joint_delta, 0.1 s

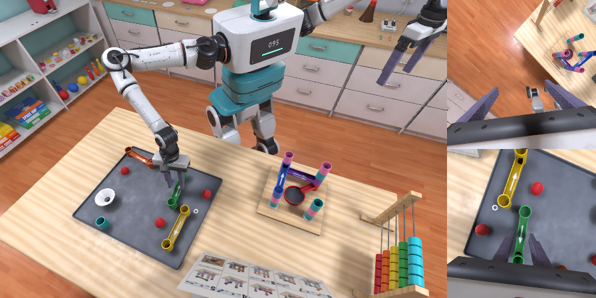R joints 62 105 -93 117 -107 55 59, 280 -529 64, 11 -10 -99, -65 -76 0, 40. L joints 137 32 -122 74 -52 99 -147, 496 245 439, 0 0 -100, 0 -100 0, 128. Torso joints 342. Base. Camera 796 -585 899, -54 30 -78, 50 87 -2

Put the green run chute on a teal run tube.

R478468471473470455526500 B500500500
